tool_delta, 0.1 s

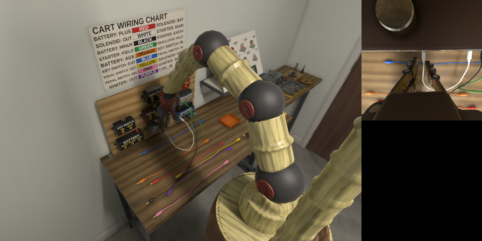R -92 829 905, -14 98 15, 75 0 66, 21. Camera 1833, 1 65 76, 100 -1 0

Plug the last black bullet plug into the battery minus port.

R470479469505499481500
